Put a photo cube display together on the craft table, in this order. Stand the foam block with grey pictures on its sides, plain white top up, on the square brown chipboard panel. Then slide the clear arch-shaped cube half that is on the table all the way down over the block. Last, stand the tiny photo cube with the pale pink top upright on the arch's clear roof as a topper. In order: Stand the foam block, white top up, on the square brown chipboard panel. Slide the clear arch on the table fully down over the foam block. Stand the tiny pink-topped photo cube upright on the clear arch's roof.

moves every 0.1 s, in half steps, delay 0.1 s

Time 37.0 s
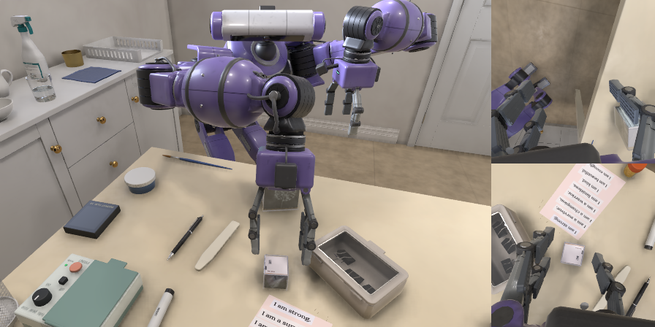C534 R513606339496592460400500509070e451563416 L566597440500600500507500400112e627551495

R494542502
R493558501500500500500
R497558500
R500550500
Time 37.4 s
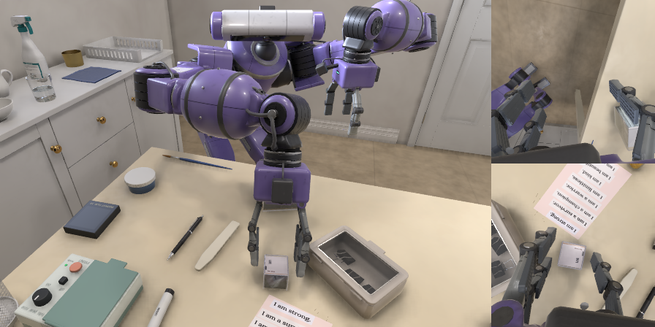C534 R512615339496591460400500509065e448565416 L565597440500600500507500400112e627551495

R500536500
R500520500
hold
hold
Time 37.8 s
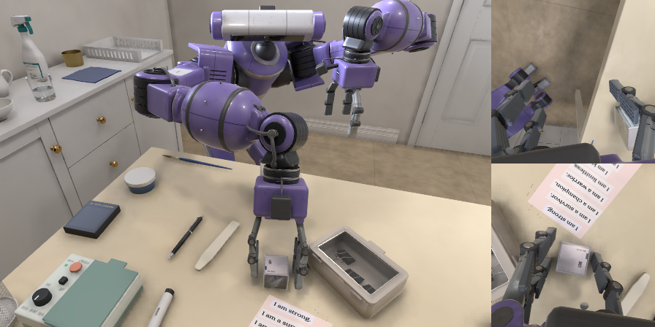C534 R512622339496591460400500509065e448567416 L565597440500600500507500400112e627551495

R500498500500500500477
hold
hold
hold
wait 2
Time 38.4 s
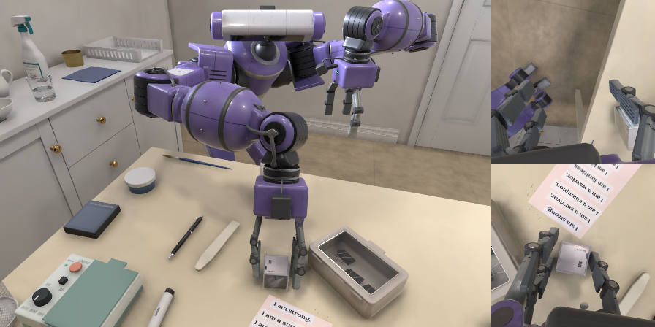C534 R512621339496591460400500509050e448567416 L565597440500600500507500400112e627551495

hold
hold
R500480500e500502500
R500460500
R498442501
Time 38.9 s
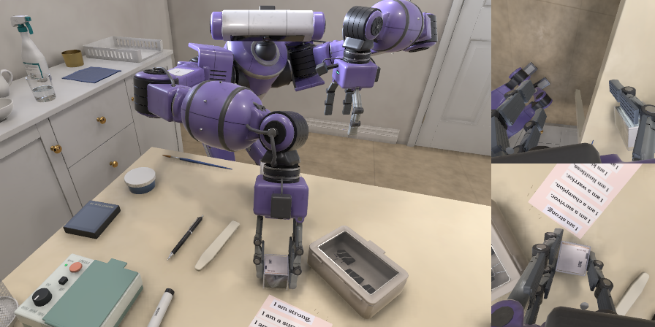C534 R512620339496591459400500509044e448567416 L565597440500600500507500400112e627551495

R500434500
R500440500
R500456500
R500478500
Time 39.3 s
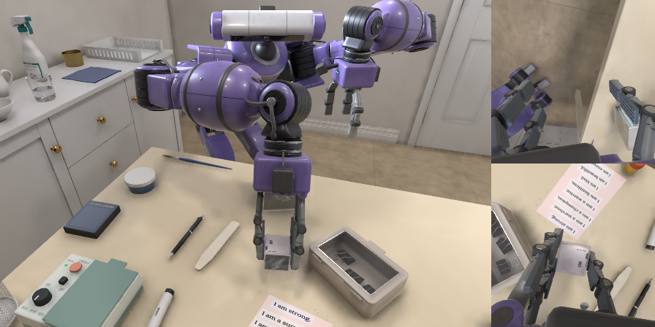C534 R512607339496591459400500509044e449563416 L565597440500600500507500400112e627551495

hold
R500500500
hold
R501498504
R504490525500498500500
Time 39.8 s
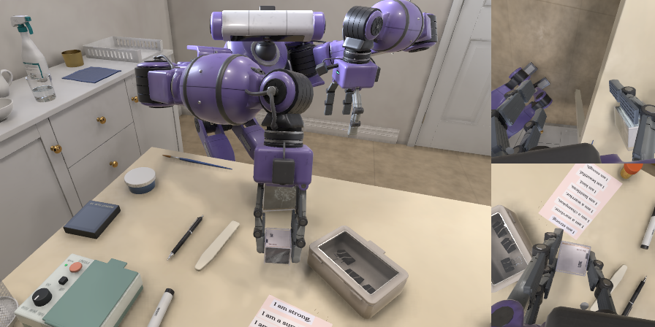C534 R512604339496591460400500509044e450562417 L565597440500600500507500400112e627551495

R507480551500496500500
R508468575500494500500e463488511
R510462594500492500500e459492512
R512466603500492500500
